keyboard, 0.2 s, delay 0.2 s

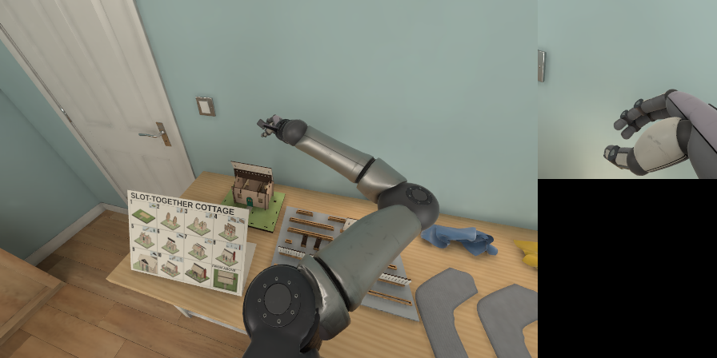R -16 289 613, -59 67 45, 25 -38 89, 17, tips 12 24 104, 20 54 105, 5 54 105, -8 34 55. Base. Head -75 40. Camera 676, 0 64 76, 100 0 0

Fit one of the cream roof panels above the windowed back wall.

> a9 f16 k1 q4 j4
